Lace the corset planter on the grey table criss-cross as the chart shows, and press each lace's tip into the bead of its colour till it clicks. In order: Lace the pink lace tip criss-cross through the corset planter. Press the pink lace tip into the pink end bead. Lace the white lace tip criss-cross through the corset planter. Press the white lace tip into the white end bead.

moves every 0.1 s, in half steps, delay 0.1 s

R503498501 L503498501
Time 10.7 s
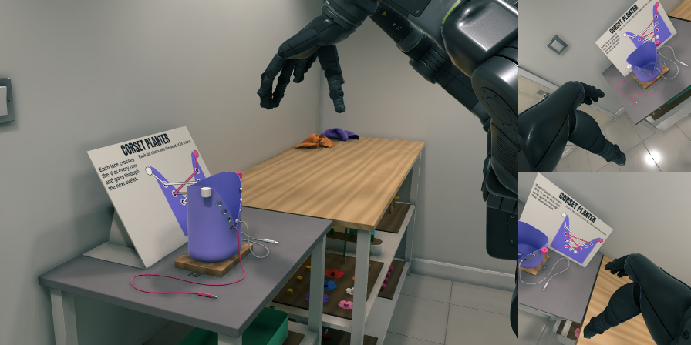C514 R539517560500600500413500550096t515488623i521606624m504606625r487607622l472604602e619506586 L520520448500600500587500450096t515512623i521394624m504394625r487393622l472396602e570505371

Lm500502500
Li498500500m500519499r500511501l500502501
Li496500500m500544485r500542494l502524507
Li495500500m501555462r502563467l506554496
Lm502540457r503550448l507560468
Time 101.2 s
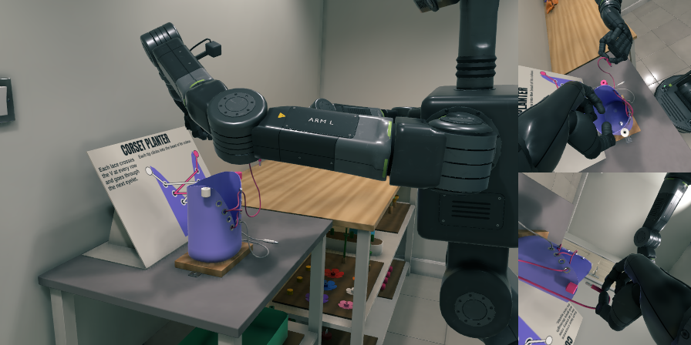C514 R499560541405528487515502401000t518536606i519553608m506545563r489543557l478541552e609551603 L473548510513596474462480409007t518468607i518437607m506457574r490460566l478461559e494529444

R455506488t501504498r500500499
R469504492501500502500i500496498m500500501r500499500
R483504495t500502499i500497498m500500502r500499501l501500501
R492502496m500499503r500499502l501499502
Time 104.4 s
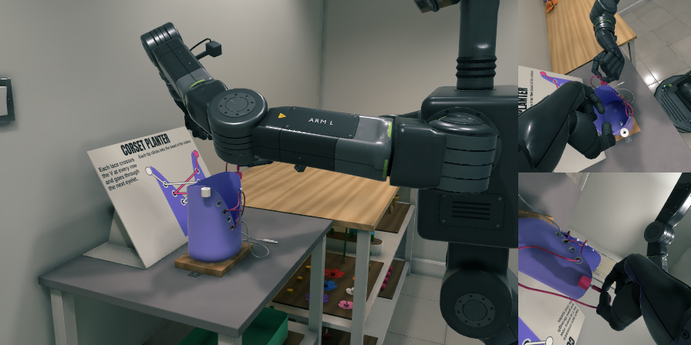C514 R487566538404524488514504401000t517537606i519553608m506545563r490543556l478542551e599557600 L473548510513596474462480409007t518468607i518437607m506457574r490460566l478461559e494529444

R501518497t504519488i504482486
R501520497t505520487i505481485
hold
hold
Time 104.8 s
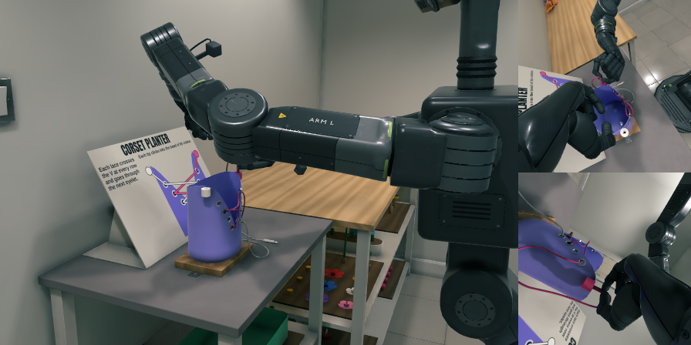C514 R487567538404524488514504401000t517537606i519553608m506545563r490543556l478542551e599558600 L473548510513596474462480409007t518468607i518437607m506457574r490460566l478461559e494529444

hold
hold
hold
hold
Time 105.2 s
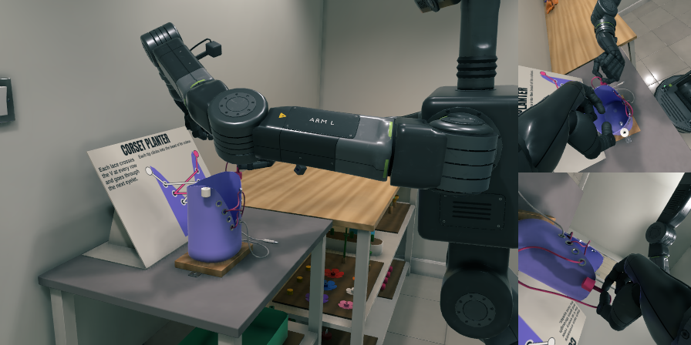C514 R487567538404524488514504401000t517537606i519553608m506545563r490543556l478542551e599558600 L473548510513596474462480409007t518468607i518437607m506457574r490460566l478461559e494529444

hold
hold
hold
R501504497t504517490i504484488
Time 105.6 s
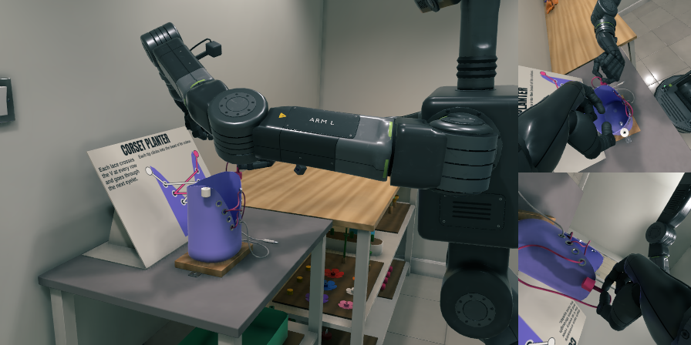C514 R487567538404524488514504401000t517537606i519553608m506545563r490543556l478542551e599558600 L473548510513596474462480409007t518468607i518437607m506457574r490460566l478461559e494529444

R501496497t503511494i502489493
Rt501504498i501496498
Rt500499500i499500500
Rt499498500i499501500
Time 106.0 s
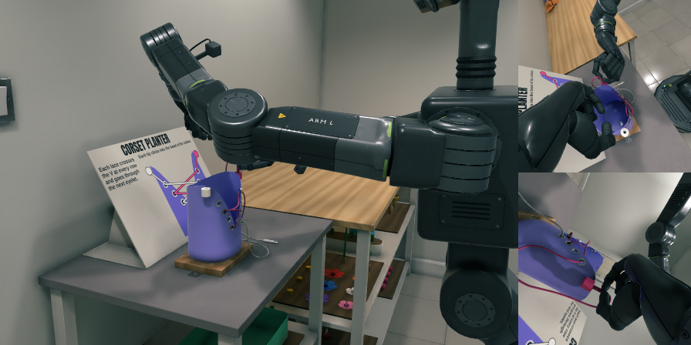C514 R487567538404525488514504401000t517537606i520553608m506545563r490543556l478542551e599557600 L473548510513596474462480409007t518468607i518437607m506457574r490460566l478461559e494529444

Rt500498500i500502500
R501496497t500497500i500503500
Rt500494502i499507500m500500502r500499501l500499501
Rt500494501i498509499m500499506r500500503
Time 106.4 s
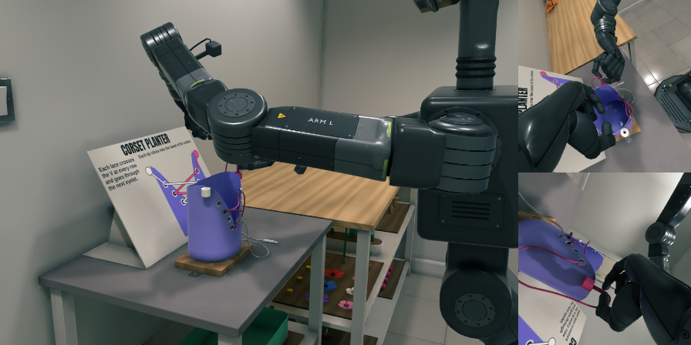C514 R487567538404524488514504401001t517534606i519556608m506545563r490543556l478542551e599557600 L473548510513596474462480409007t518468607i518437607m506457574r490460566l478461559e494529444

Rt501497500m500498507r500499504l501498505
Rt501500499i500503500m500499507r500497504l501499504
R503498497m500500505r500498506
R515498499m500500504l501499503
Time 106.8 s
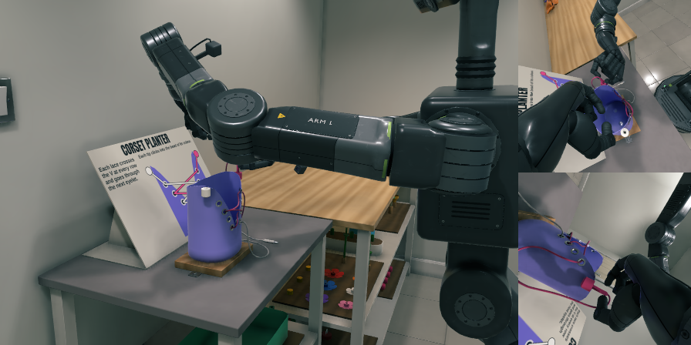C514 R487567538404524487514504401008t517530607i518563608m506543570r490541560l479540555e599557600 L473548510513596474462480409007t518468607i518437607m506457574r490460566l478461559e494529444

R529498503e524488508
R543496512500504494500r500500502l500499502e541478513
R548494521498508488500l500500502e545470514
R530492530496512478500r500500501e530460513
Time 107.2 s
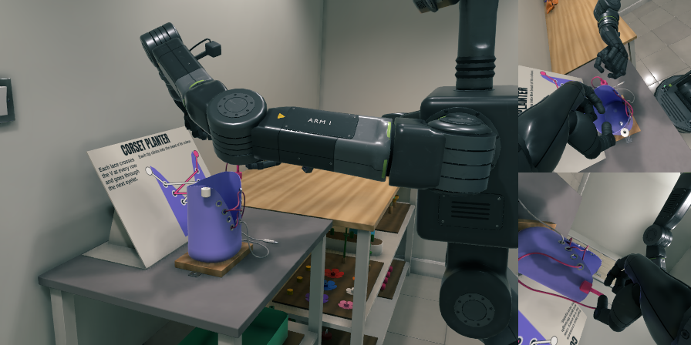C514 R494567540404527489512504401008t518530606i518563608m506543574r490540565l479539558e604555601 L473548510513596474462480409007t518468607i518437607m506457574r490460566l478461559e494529444

R506496534496516470500
R500508530494518466500
R510524517494520466500
R525536504494520466500
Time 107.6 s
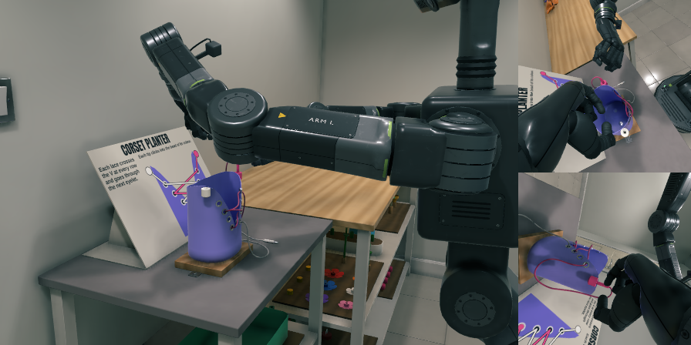C514 R496569547411546498501499400008t518531606i518563608m506543574r490540566l479539559e608547603 L473548510513596474462480409007t518468607i518437607m506457574r490460566l478461559e494529444

R535542496494520466500
R538548493494520464500
R535550492494520464500
R535550492494520466500
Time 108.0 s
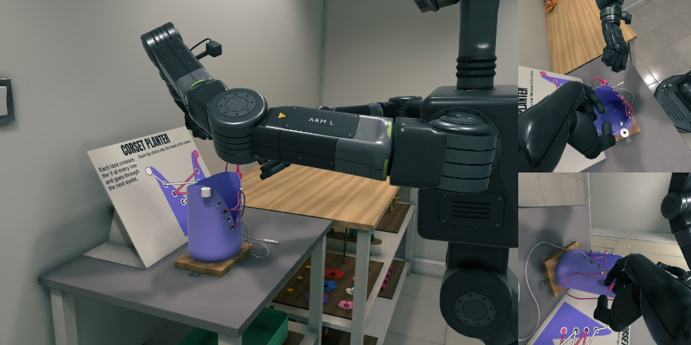C514 R503578548423563507488496401008t518531606i518563608m506543574r490540566l479539559e609543604 L473548510513596474462480409007t518468607i518437607m506457574r490460566l478461559e494529444

R535552492494520466500
R532560495494520466500
R528570494494518466500e482504498
R516578497496516470500
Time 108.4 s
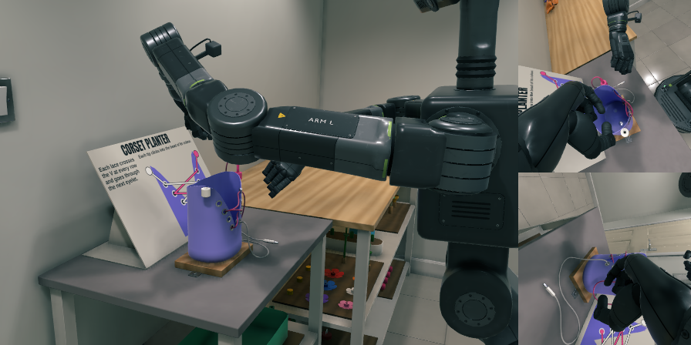C514 R511592547444582514472497404008t518531606i518563608m506543574r490540566l479539559e608543604 L473548510513596474462480409007t518468607i518437607m506457574r490460566l478461559e494529444

R506580498496514476500
R500572500497510484500
R498556501499506492500
R497538499501502496500
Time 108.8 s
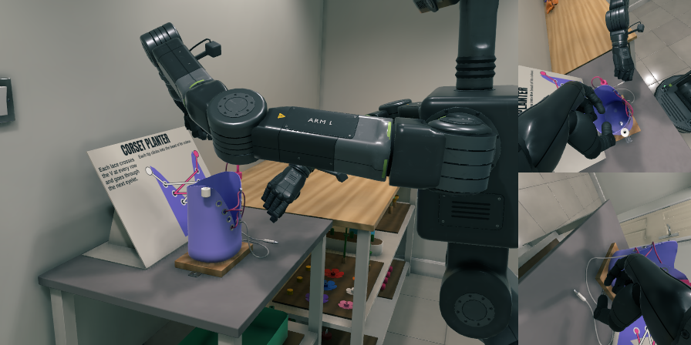C514 R512608548459590515463499407008t518531606i518563608m506543574r490540566l479539559e603546603 L473548510513596474462480409007t518468607i518437607m506457574r490460566l478461559e494529444

R497524499
R499510498499500498500
hold
hold
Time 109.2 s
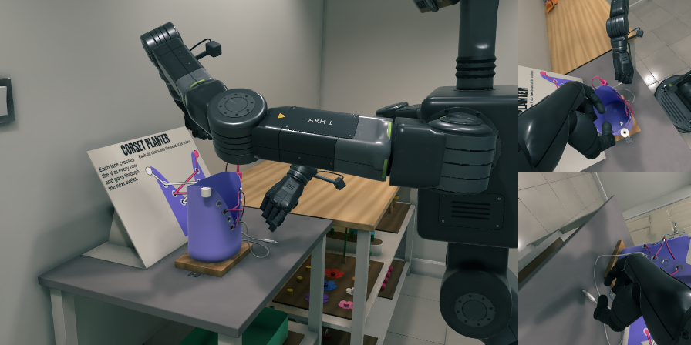C514 R512613548461591515463500407008t518531606i518563608m506543574r490540566l479539559e602549602 L473548510513596474462480409007t518468607i518437607m506457574r490460566l478461559e494529444

hold
hold
R499504498505502507500
R501510497507502513500
R503520497510502522500
